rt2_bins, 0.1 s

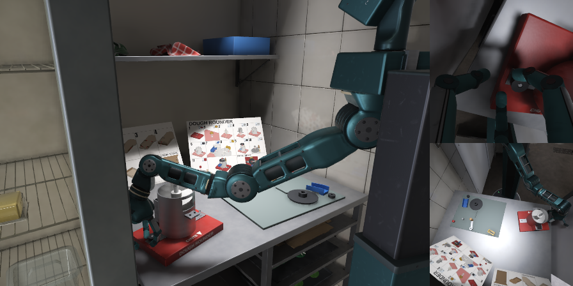R 299 546 55, 5 -12 -99, 33 -93 13, 39, tips 0 -28 153, 24 14 153, -24 14 153. Base. Camera -501 547 601, 92 -26 -29, -27 -96 -1

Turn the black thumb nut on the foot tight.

0 129 120 128 128 128 128 188 128 128 128 128 128 128 128 128 128 128 128 128
